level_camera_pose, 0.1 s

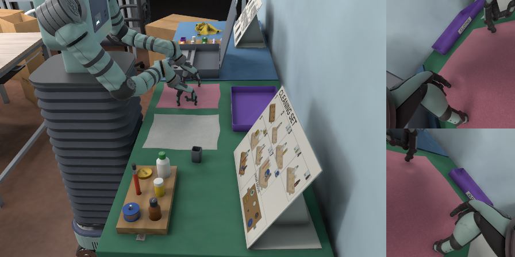R -58 751 1367, -1 100 0, 100 1 0, 42, tips 13 2 104, 13 77 105, 5 37 63. L -39 751 1564, -1 100 1, -98 -1 20, 43, tips 13 -1 105, 13 -77 105, 5 -37 63. Base. Camera 763, -2 54 84, 100 4 0
R485688592499600500600501500042t500500500i500500500m500500500 L490688641499600501402499520043t500500500i500500500m500500500 B500500500

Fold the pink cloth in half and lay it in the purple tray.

R485688592499600500600501500039t500504500i500495500m500501499 L490688641499600501402499520040t500497500i500505501
